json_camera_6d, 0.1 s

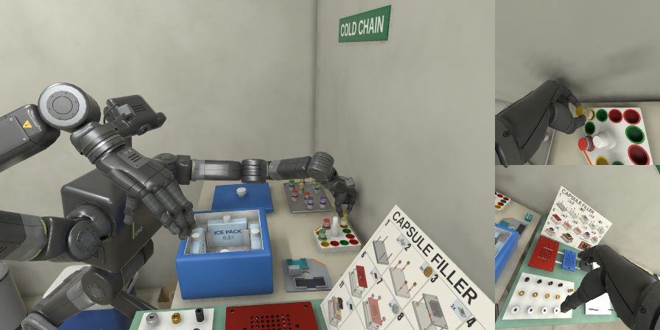R -152 96 518, 6 93 36, 96 5 -27, 96, tips 15 -12 123, 21 106 124, 4 106 125, -13 107 122, -28 104 102. L 335 164 1047, 6 93 36, -85 24 -47, 8, tips 15 -30 124, 15 -61 125, 7 -45 62, -10 -43 56, -22 -42 50. Base. Camera 628, -6 -93 -36
{"right": {"position": [-0.152, 0.096, 0.518], "rotation": [0.269, -0.367, 0.891, 0.961, 0.045, -0.272], "gripper": 0.096, "thumb": [0.015, -0.012, 0.123], "index": [0.021, 0.106, 0.124], "middle": [0.004, 0.106, 0.125], "ring": [-0.013, 0.107, 0.122], "little": [-0.028, 0.104, 0.102]}, "left": {"position": [0.335, 0.164, 1.047], "rotation": [0.526, 0.279, -0.804, -0.848, 0.243, -0.471], "gripper": 0.008, "thumb": [0.015, -0.030, 0.124], "index": [0.015, -0.061, 0.125], "middle": [0.007, -0.045, 0.062], "ring": [-0.010, -0.043, 0.056], "little": [-0.022, -0.042, 0.050]}, "base": [0.000, 0.000, 0.000]}

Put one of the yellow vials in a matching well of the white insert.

{"right": {"position": [-0.152, 0.096, 0.518], "rotation": [0.269, -0.367, 0.891, 0.961, 0.045, -0.272], "gripper": 0.096, "thumb": [0.015, -0.012, 0.123], "index": [0.021, 0.106, 0.124], "middle": [0.004, 0.106, 0.125], "ring": [-0.013, 0.107, 0.122], "little": [-0.028, 0.104, 0.102]}, "left": {"position": [0.336, 0.166, 1.048], "rotation": [0.526, 0.285, -0.801, -0.847, 0.254, -0.466], "gripper": 0.000, "thumb": [0.016, -0.040, 0.121], "index": [0.017, -0.051, 0.122], "middle": [0.007, -0.045, 0.063], "ring": [-0.011, -0.043, 0.055], "little": [-0.021, -0.041, 0.051]}, "base": [0.000, 0.000, 0.000]}
